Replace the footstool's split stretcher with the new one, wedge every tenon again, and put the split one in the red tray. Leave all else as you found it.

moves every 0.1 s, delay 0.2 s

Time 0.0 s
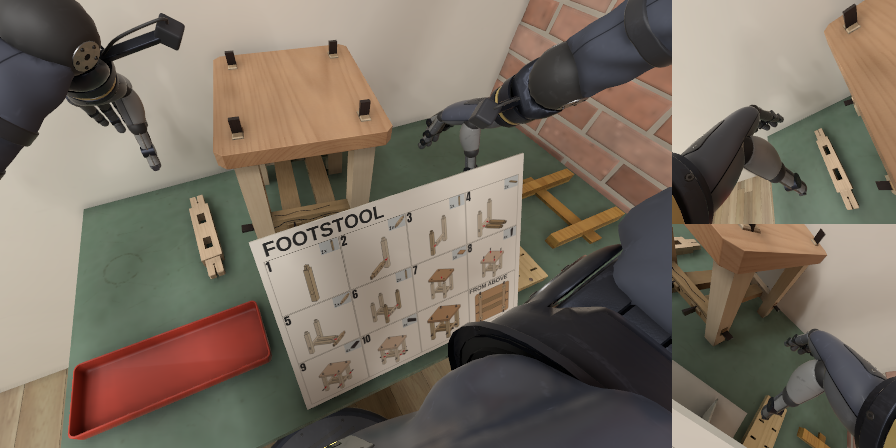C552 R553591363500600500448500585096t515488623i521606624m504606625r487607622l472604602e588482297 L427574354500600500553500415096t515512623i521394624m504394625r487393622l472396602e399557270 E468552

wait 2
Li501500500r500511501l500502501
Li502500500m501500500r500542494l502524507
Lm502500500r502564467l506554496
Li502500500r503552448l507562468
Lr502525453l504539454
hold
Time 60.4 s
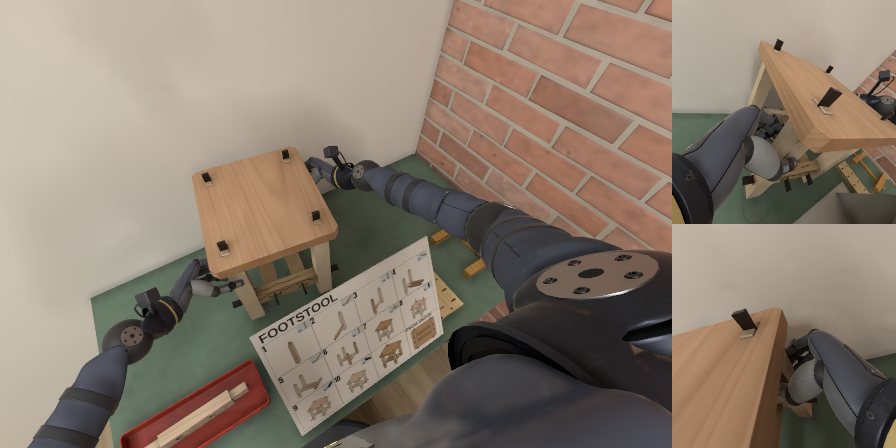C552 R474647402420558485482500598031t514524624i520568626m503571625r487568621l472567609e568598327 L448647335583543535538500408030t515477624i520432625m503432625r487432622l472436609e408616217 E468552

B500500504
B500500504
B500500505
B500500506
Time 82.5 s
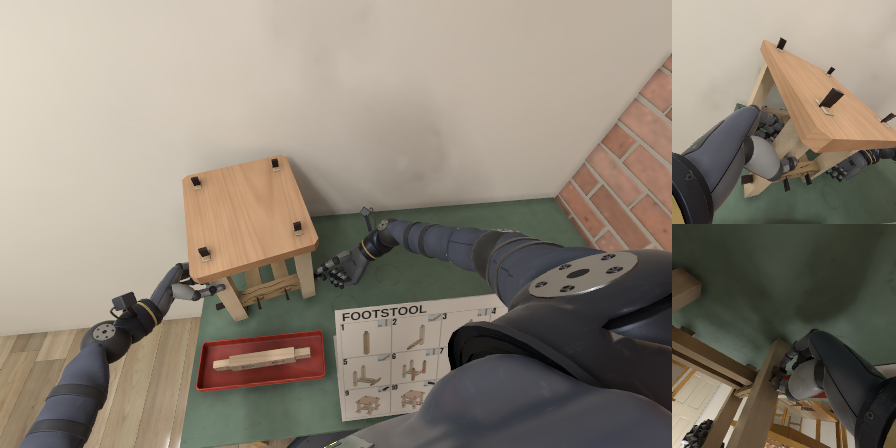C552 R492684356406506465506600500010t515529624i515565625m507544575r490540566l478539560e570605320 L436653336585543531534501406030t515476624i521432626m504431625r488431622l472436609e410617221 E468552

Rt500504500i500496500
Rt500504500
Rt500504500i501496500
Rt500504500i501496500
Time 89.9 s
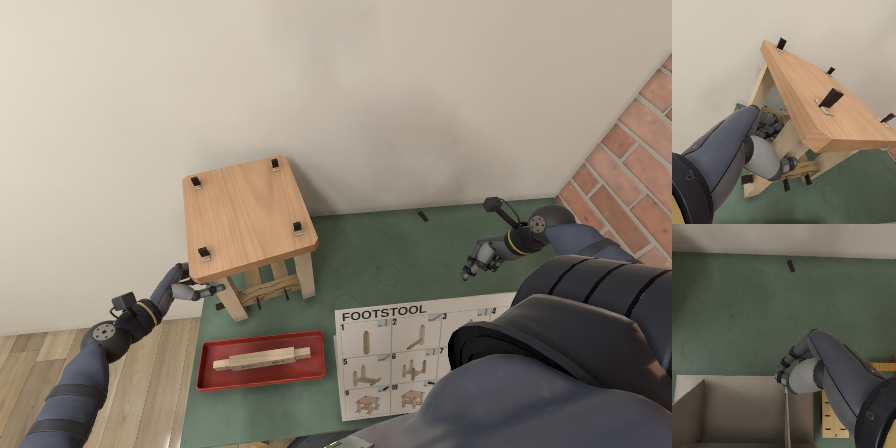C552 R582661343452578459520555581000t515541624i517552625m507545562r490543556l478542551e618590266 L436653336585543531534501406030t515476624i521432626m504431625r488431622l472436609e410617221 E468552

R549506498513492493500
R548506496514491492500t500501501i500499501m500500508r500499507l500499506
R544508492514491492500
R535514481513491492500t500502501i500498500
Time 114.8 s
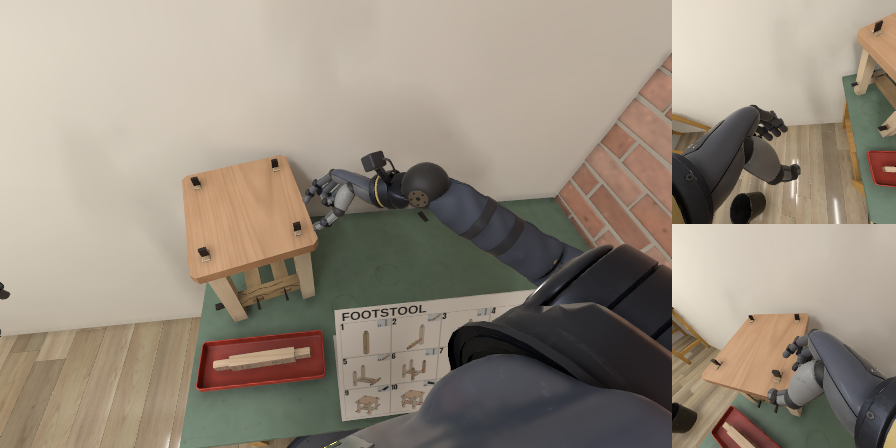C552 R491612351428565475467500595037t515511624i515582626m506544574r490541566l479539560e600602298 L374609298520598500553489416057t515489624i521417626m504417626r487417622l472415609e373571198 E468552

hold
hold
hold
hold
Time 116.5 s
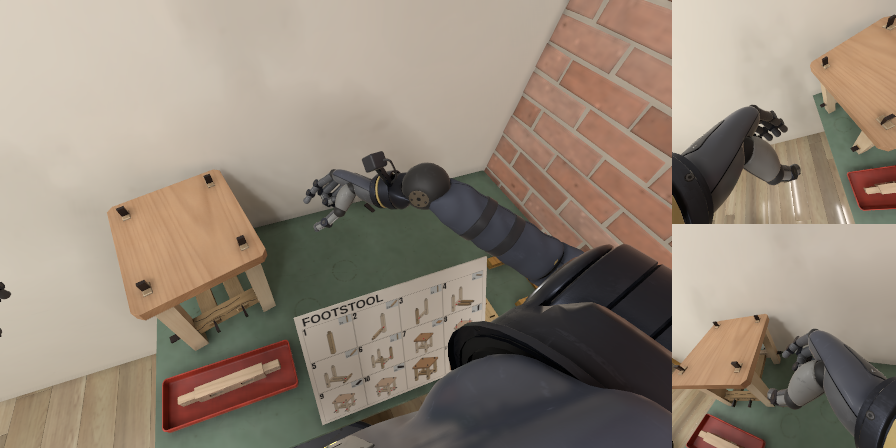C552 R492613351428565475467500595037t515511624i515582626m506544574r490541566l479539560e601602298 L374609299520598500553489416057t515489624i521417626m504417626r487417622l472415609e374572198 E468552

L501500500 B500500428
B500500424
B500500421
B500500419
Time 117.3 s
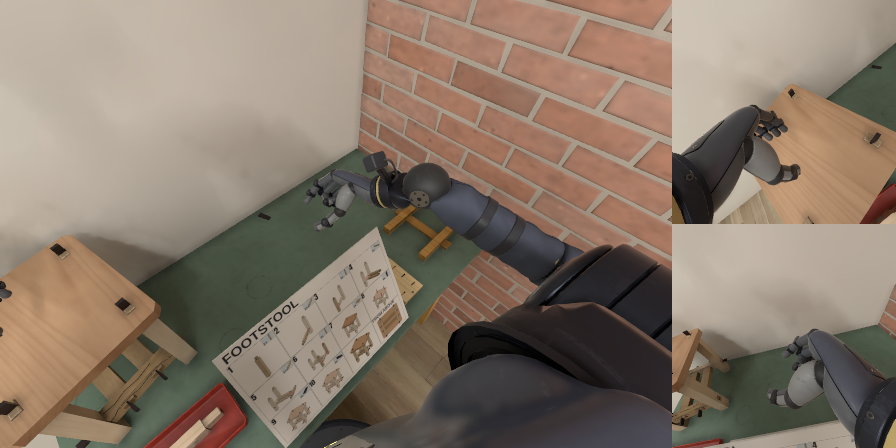C552 R492613351428565475467500595037t515511624i515582626m506544574r490541566l479539560e601601297 L374609299520598500553489416057t515489624i521417626m504417626r487417622l472415609e374572198 E468552

B500500412
B500500412
B500500413
B500500415
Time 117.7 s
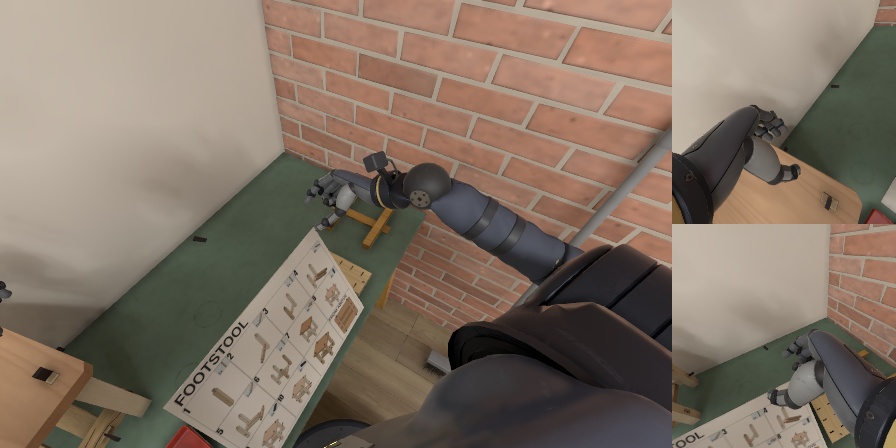C552 R492613351428565475467500595037t515511624i515582626m506544574r490541566l479539560e601601297 L374609299520598500553489416057t515489624i521417626m504417626r487417622l472415609e374572198 E468552

B500500416
B500500418
B500500420
B500500423
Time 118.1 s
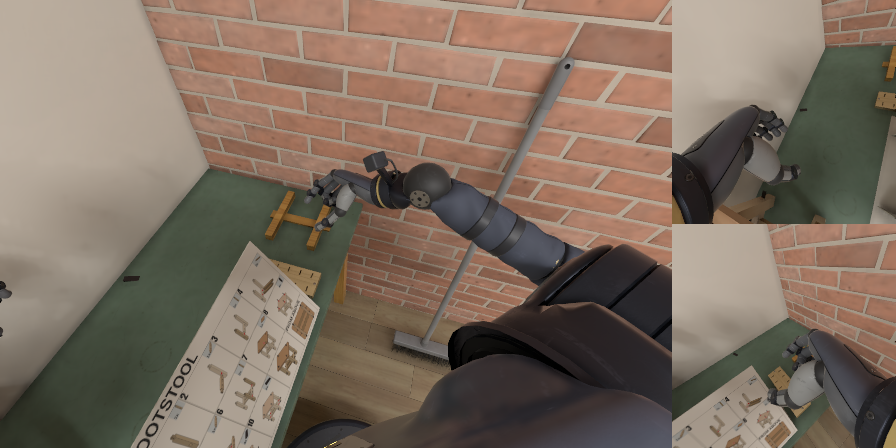C552 R492613351428565475467500595037t515511624i515582626m506544574r490541566l479539560e601601297 L374609299520598500553489416057t515489624i521417626m504417626r487417622l472415609e373572198 E468552

B500500426
B500500430
B500500434
B500500438
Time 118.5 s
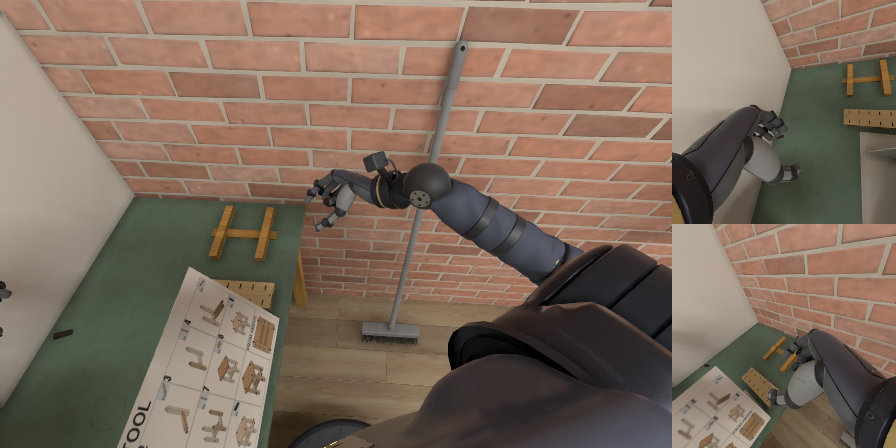C552 R492613351428565475467500595037t515511624i515582626m506544574r490541566l479539560e601601297 L374609299520598500553489416057t515489624i521417626m504417626r487417622l472415609e373572198 E468552

R499500500 B500500443
B500500448
B500500453
L499500499 B500500458
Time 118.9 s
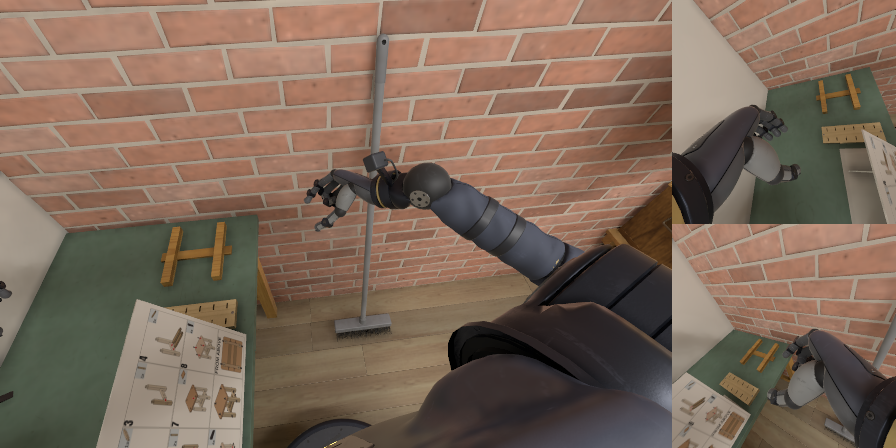C552 R492613351428565475467500595037t515511624i515582626m506544574r490541566l479539560e601601297 L374609299520598500553489416057t515489624i521417626m504417626r487417622l472415609e373572198 E468552

B500500464
R499500499 B500500470
B500500476
L500500499 B500500482
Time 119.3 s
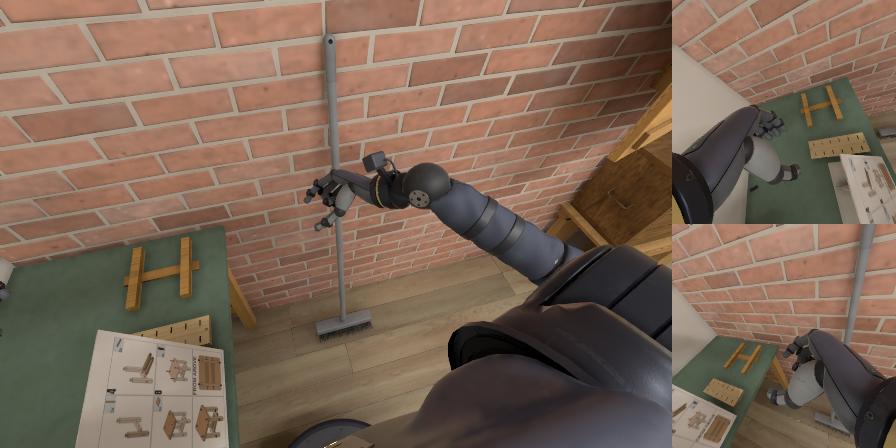C552 R492613351428565475467500595037t515511624i515582626m506544574r490541566l479539560e601602297 L374609299520598500553489416057t515489624i521417626m504417626r487417622l472415609e373572199 E468552

B500500488
R499499500 L499500499 B500500494
B506500498
B520500500
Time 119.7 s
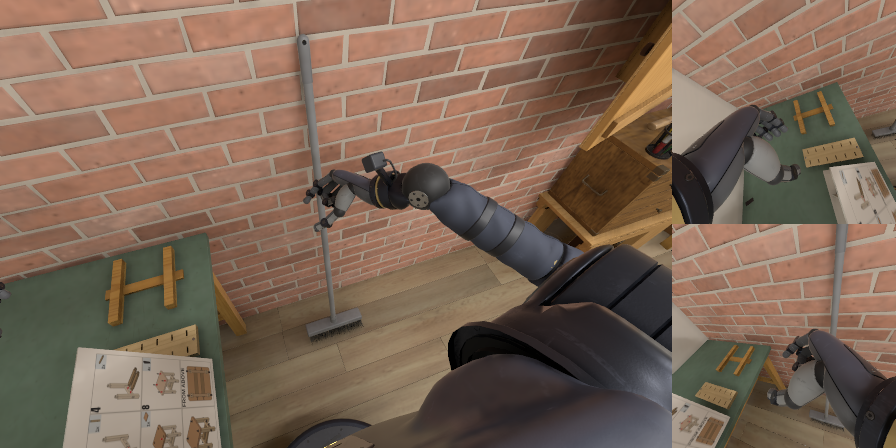C552 R492613351428565475467500595037t515511624i515582626m506544574r490541566l479539560e601602297 L374609298520598500553489416057t515489624i521417626m504417626r487417622l472415609e373572198 E468552

B533500501
B538500501
B533500500
B520500500
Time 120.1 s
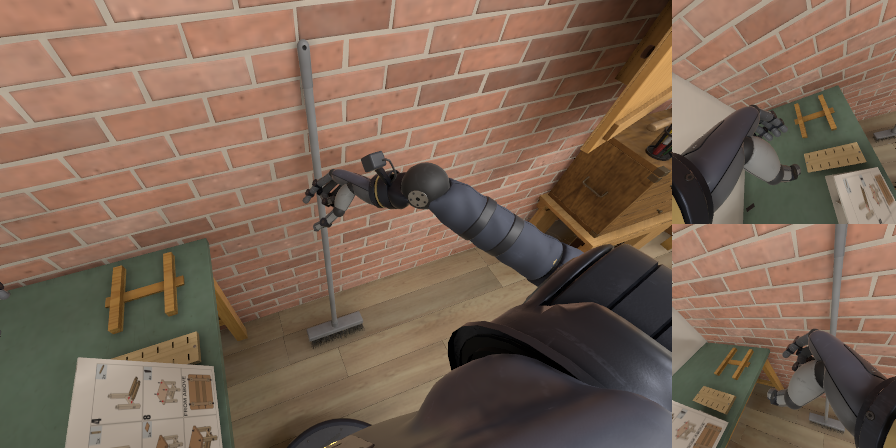C552 R491612351428565476467499595037t515511624i515582626m506544574r490541566l479539560e599602301 L373609299520598500553490416057t515489624i521417626m504417626r487417622l472415609e372572201 E468552

hold
hold
hold
R501499498500500500500
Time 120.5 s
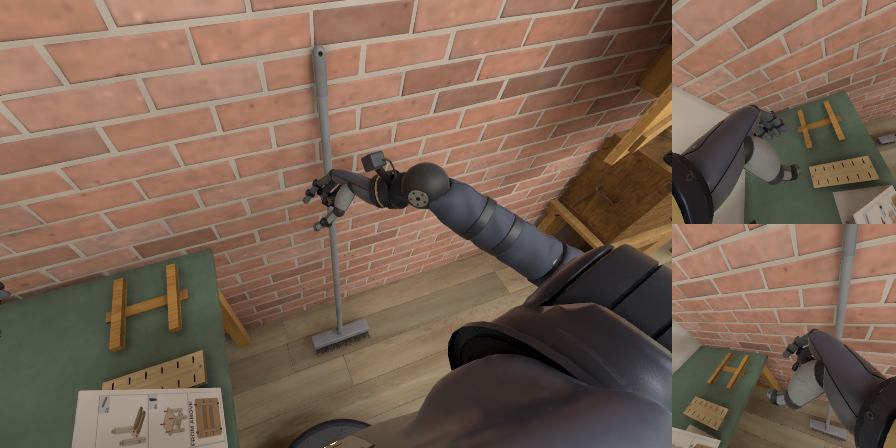C552 R492614350429565475467501595037t515511624i515582626m506544574r490541566l479539560e603601294 L374610297521598499553488416057t515489624i521417626m504417626r487417622l472415609e375571194 E468552

hold
hold
hold
hold
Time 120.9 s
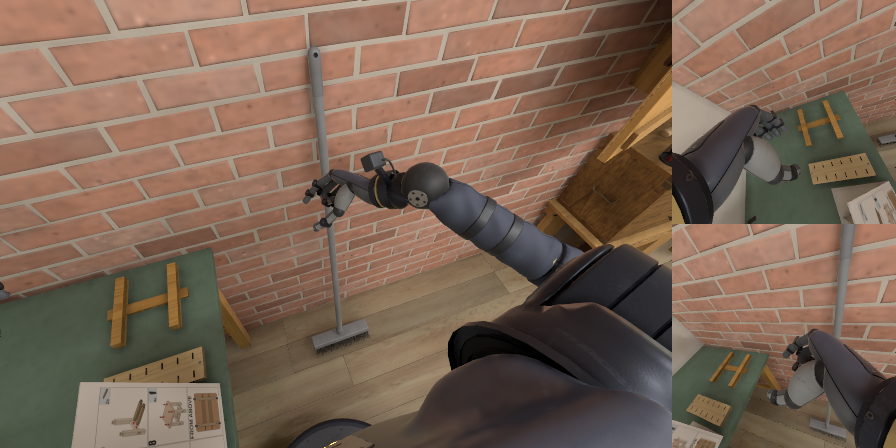C552 R491613351428565475467500594037t515511624i515582626m506544574r490541566l479539560e600602298 L374609298520598500553489416057t515489624i521417626m504417626r487417622l472415609e373572198 E468552

hold
R501503499e500503500 L501503499e500503500
R499512502e500511500 L499512502e500511500
R499520502e500519500 L499520502e500519500
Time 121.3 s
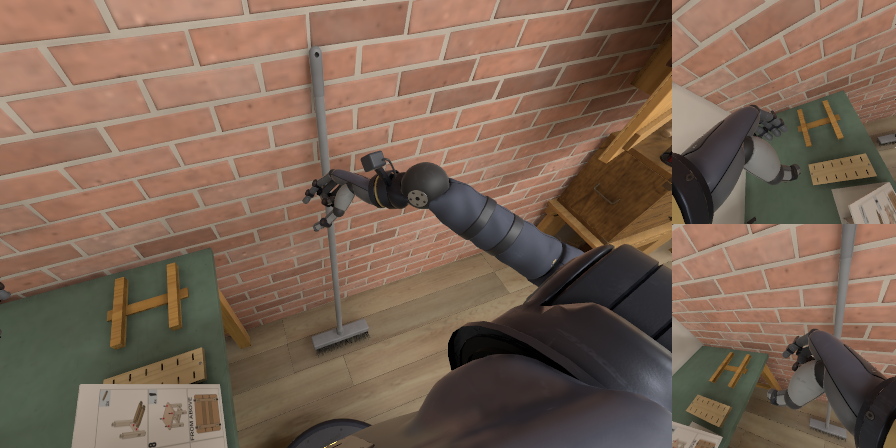C552 R491613351428565475467500594037t515511624i515582626m506544574r490541566l479539560e600602299 L374609299520598500553489416057t515489624i521417626m504417626r487417622l472415609e373572198 E468552

R499524501e500523500 L499524501e500523500
R500525499e500523499 L500525499e500523500
R501523499e500522499 L501523499e500522500
R501518500e500521501 L501518499e500521500
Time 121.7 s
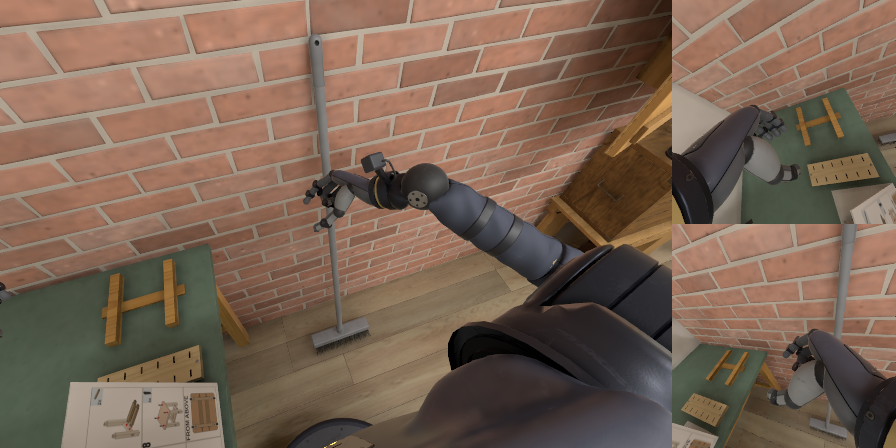C552 R492614351429565475467500594037t515511624i515582626m506544574r490541566l479539560e601602297 L374610298520598500553489416057t515489624i521417626m504417626r487417622l472415609e374572197 E468552

R500509500e500514502 L500510500e500514500
hold
hold
hold
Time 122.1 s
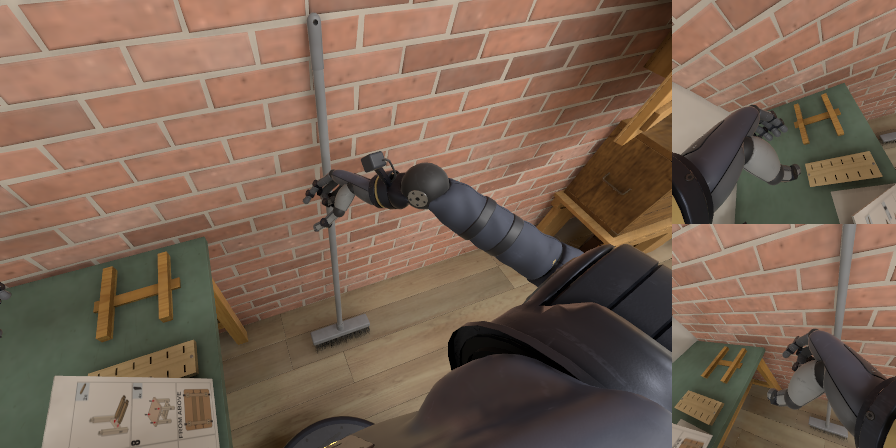C552 R492613351428565475467500594037t515511624i515582626m506544574r490541566l479539560e601602298 L374609298520598500553489416057t515489624i521417626m504417626r487417622l472415609e374572198 E468552

R500501500
hold
E509500
E529501
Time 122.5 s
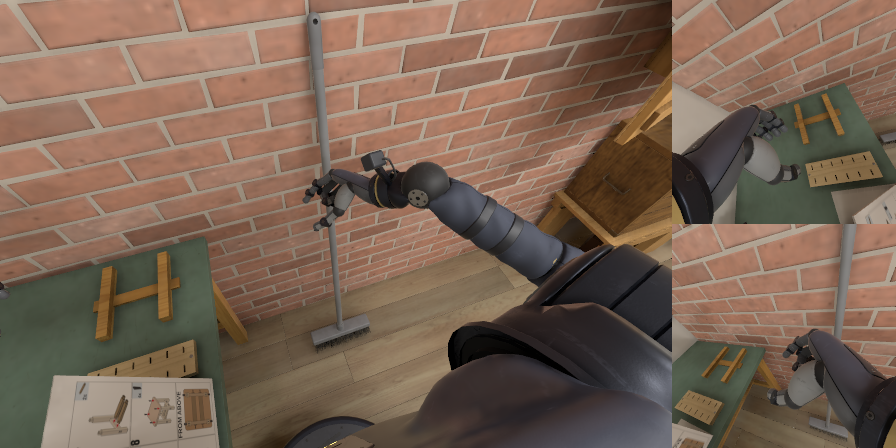C552 R491613351428565475467500594037t515511624i515582626m506544574r490541566l479539560e600602298 L374609298520598500553489416057t515489624i521417626m504417626r487417622l472415609e373572198 E468552

E558501
E589502
E618502
E641503
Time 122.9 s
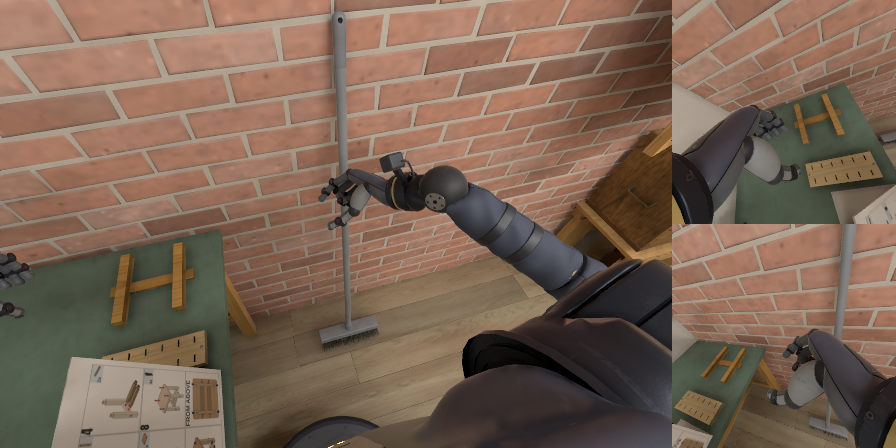C552 R503613352426565482477500597037t515511624i515582626m506544574r490541566l479539560e606602288 L381609311520598498544489411057t515489624i521417626m504417626r487417622l472415609e371571211 E474552

E656503
E663504
E661504
E651503
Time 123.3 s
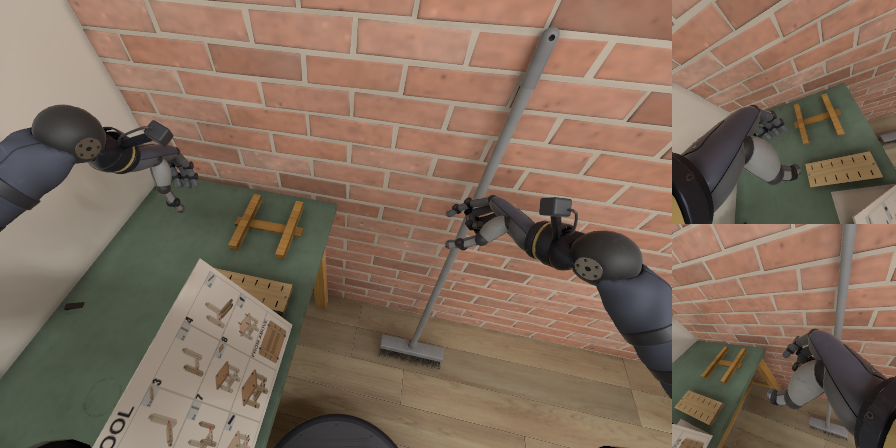C553 R565613334428565524531500595037t515511624i515582626m506544574r490541566l479539560e620601225 L440609363516598488491489401057t515489624i521417626m504417626r487417622l472415609e379571283 E506553

E632503
E606502
E575502
hold
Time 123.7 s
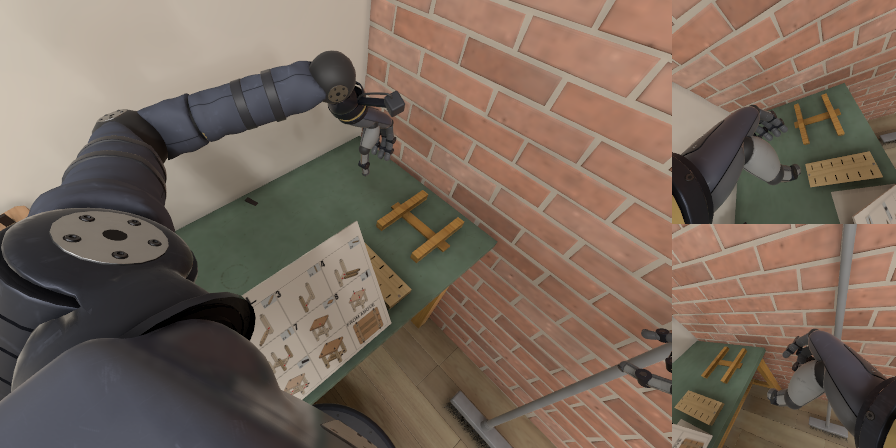C554 R614612274458565563583500556037t515511624i515582626m506544574r490541566l479539560e590601155 L533609374505598481432489428057t515489624i521417626m504417626r487417622l472415609e436571349 E543554

hold
hold
hold
hold
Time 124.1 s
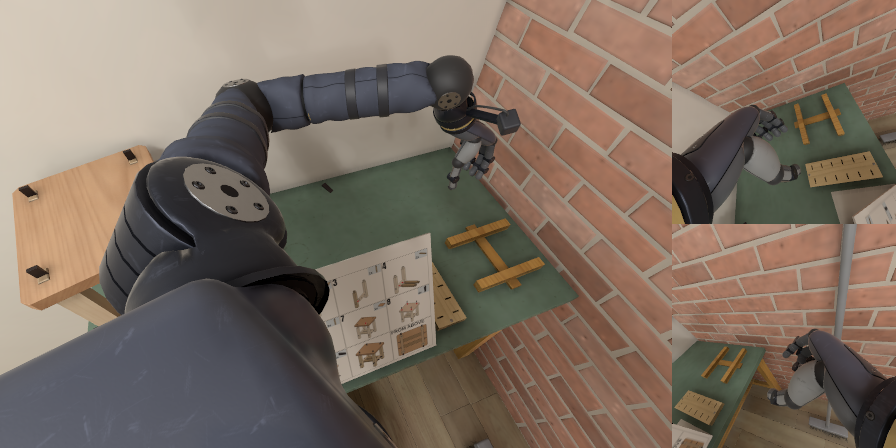C554 R621612244475565571594500533037t515511624i515582626m506544574r490541566l479539560e568601135 L568609362500598480416489447057t515489624i521417626m504417626r487417622l472415609e467571362 E558554

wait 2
Lm500501499
Lt500504500i499496500m500507498r500503499
Lt500511501i498487501m500526485r501520492l502511500
Lt500519500i496484500m501536466r502538474l505531492
Lt500519498i495484498m502528458r502536456l507545468
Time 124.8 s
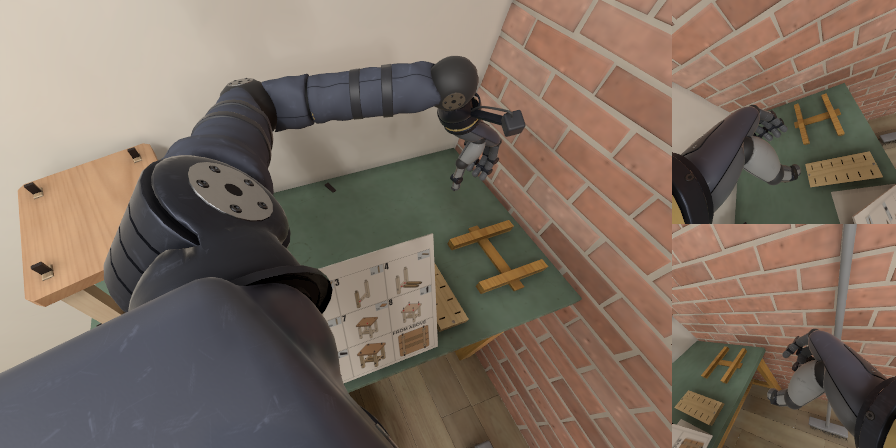C554 R621612243475565572595500532037t515511624i515582626m506544574r490541566l479539560e567601135 L568609361500598480415489448057t515490625i520415626m504421624r487419621l472416609e468571362 E558554

Lt500513498i496490497m502514465r502522457l504533456
Li498494498l502514461
Lm500501492r501501491l501501483
Lm500500497r500500498l501500496
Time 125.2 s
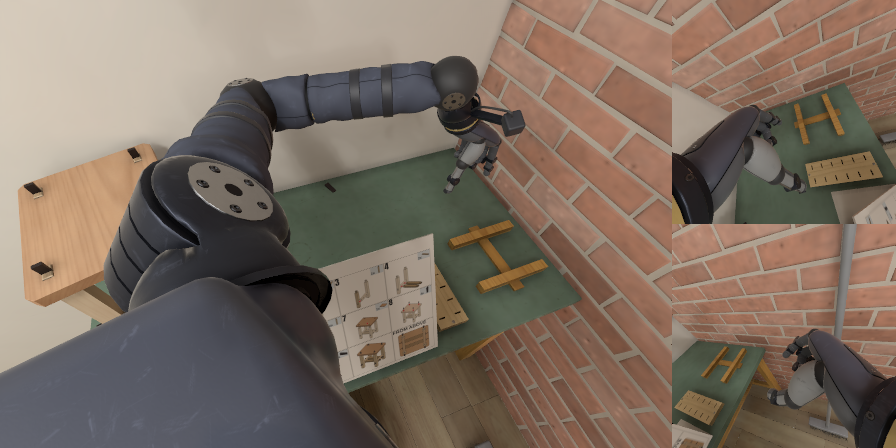C554 R621612243475565572595500532037t515511624i515582626m506544574r490541566l479539560e567601135 L568609361500598480415489448071t515511623i515396624m506456577r490460572l478462567e468571362 E558554

Lm500500499r500500498l501500498
L497504503502500501500t500490502i500506502r500500496l500499497
L486517514507499504500t500484501i500511502l500499497
L476530523512498507500t500485499i500512501
L472536528514498509500t500489495i500511498
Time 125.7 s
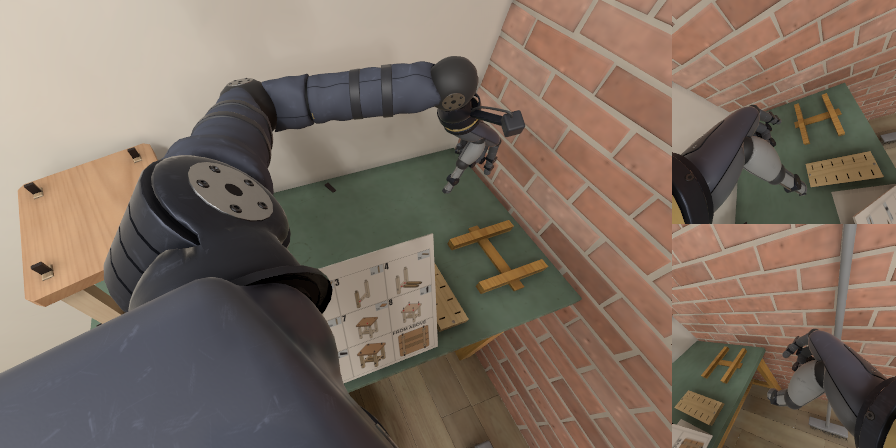C554 R621612243475565572595500532037t515511624i515582626m506544574r490541566l479539560e567601135 L568609362499598481416489448070t515511623i515396624m506456574r490460568l479461561e468571362 E558554

L472536529515498509500t500490489i500509492
L472536528515498509500t501489484i501513483
L472536527515498509500t501490487i501511485
L472536527515498509500t501489492i501510490
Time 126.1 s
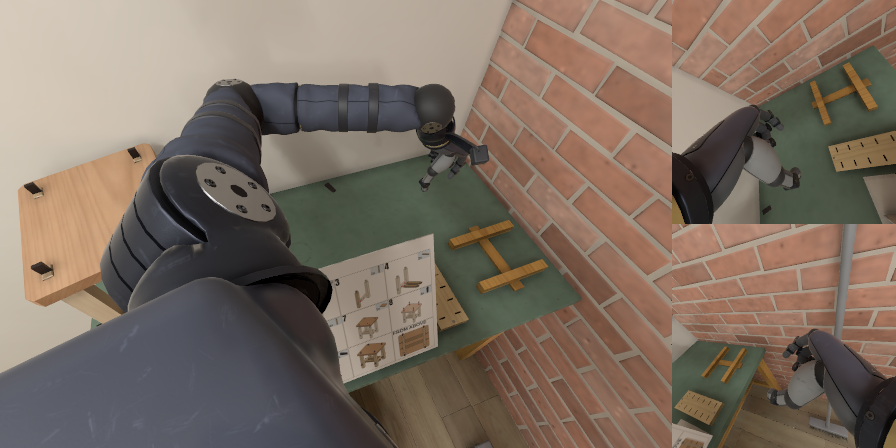C554 R621612243475565572595500532037t515511624i515582626m506544574r490541566l479539560e567601135 L555625375486599503419490443040t515490617i515414621m506456574r490460567l479461560e461571361 E558554

L472535528514498508500t501490497i501510497
L471535529512499507500t501495499i501506499
L470534530511499506500i501505500
L469533529510499506500t500501500i500503500
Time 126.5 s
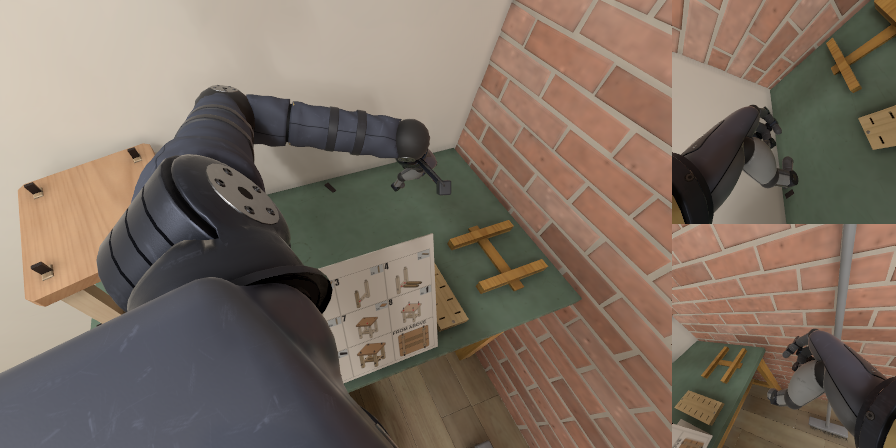C554 R621612244475565572595500532037t515511624i515582626m506544574r490541566l479539560e567601135 L544638387475595520421492439022t517478607i516427608m506456574r490460567l479461560e458573360 E558554

L468532528509499505500
L466530528509499505500t500497500e494502497
L463529528509499505500t500498499i501503499m500500499r500500499e494502497
L463529528509499505500t500499500i500501500m500501500e496504497
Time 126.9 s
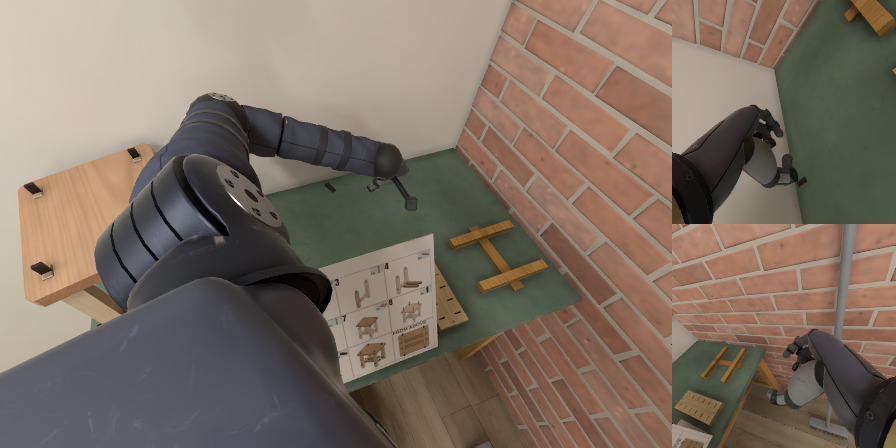C554 R621612243475565572595500532037t515511624i515582626m506544574r490541566l479539560e567601135 L531653400467588533423495437018t517477606i517432608m506456574r490460566l479461560e455575358 E558554

L463529527509499505500t500499499i500502499m500500499e498509496
L464529527509499505500t500499500i499499500m500500501
L463528527509499505500i500499500
L463528527509499505500
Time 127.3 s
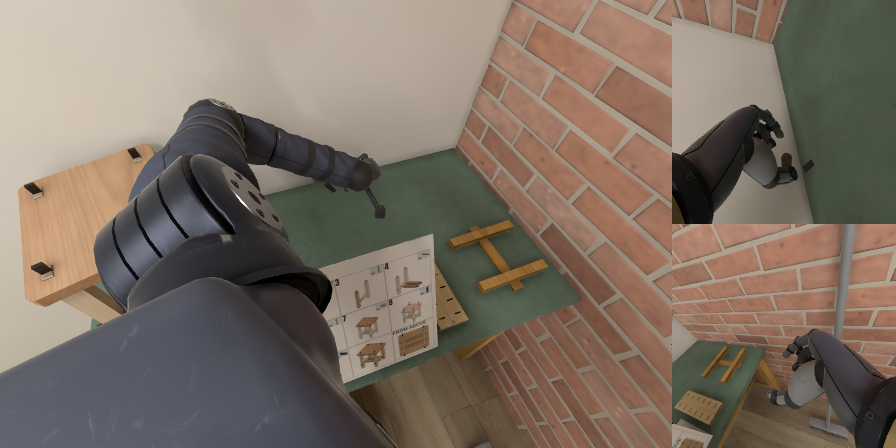C554 R621612243475565572595500532037t515511624i515582626m506544574r490541566l479539560e567601135 L515665412460581543424497435015t517475606i517434608m506457574r490460566l479461560e453577357 E558554

L468525524508499504500
L482515513
L495504504
L500499500
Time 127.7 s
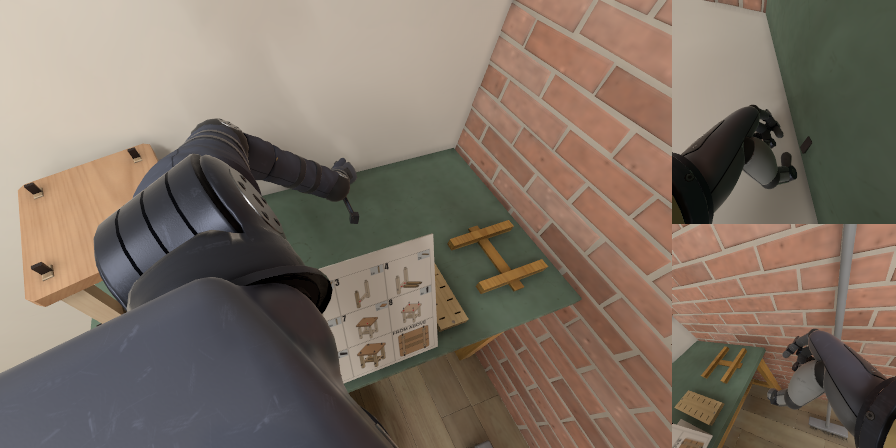C554 R621612243475565572595500532037t515511624i515582626m506544574r490541566l479539560e567601135 L500676424454572552425500434014t517474606i517433608m506457575r490460566l479461560e454584354 E558554

hold
hold
L498506505500499501500
L496512509
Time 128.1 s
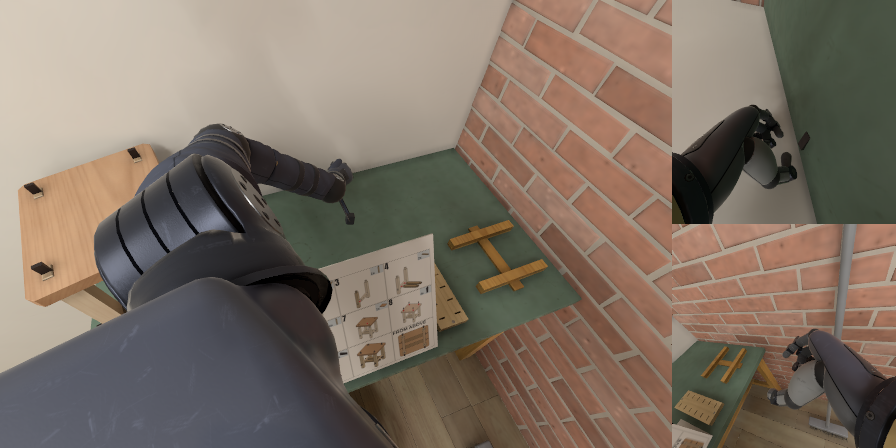C554 R621612244475565572595500532037t515511624i515582626m506544574r490541566l479539560e567601135 L498677425453571553425500434014t517474606i517433608m506457575r490460566l479461560e454585353 E558554

L496515510
L496514511
L497513509
L497511507
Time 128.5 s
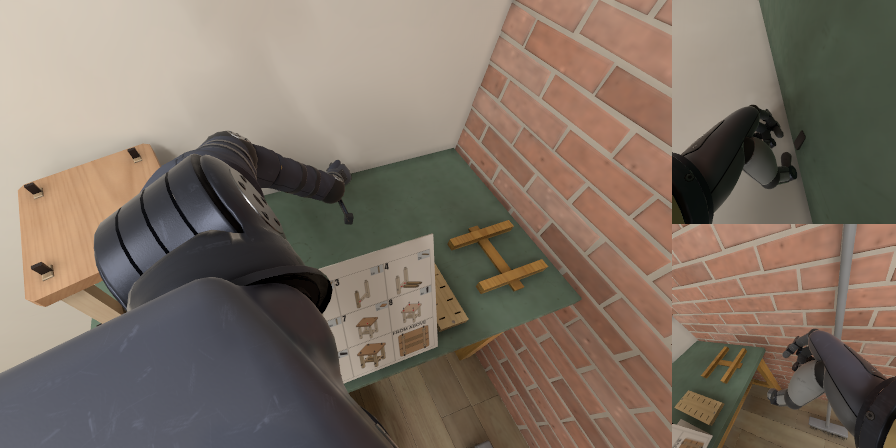C554 R621612243475565572595500532037t515511624i515582626m506544574r490541566l479539560e567601135 L497682428452570552426499433014t517474606i517433608m506457575r490460566l479461560e458589352 E558554

L498510503
L499508501
hold
L500501500
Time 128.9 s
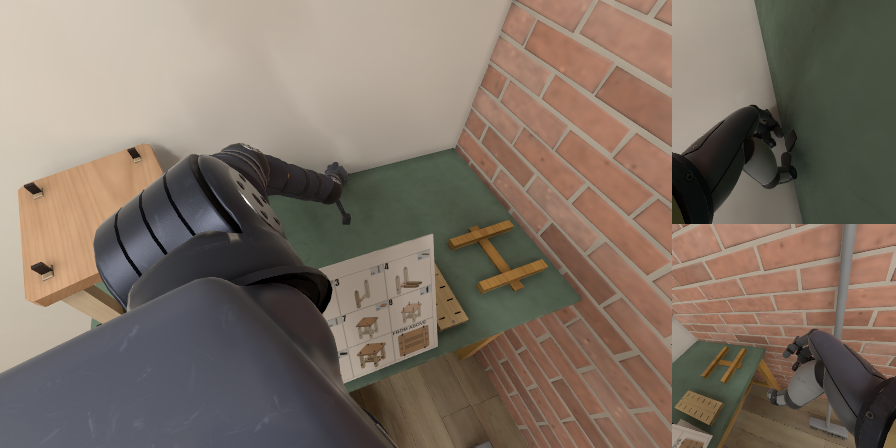C554 R621612243475565572595500532037t515511624i515582626m506544574r490541566l479539560e567601135 L496687431452571552426500433014t517474606i517433608m506457575r490460566l479461560e462593350 E558554

hold
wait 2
L500501499500499500500
L500502500
L500502500
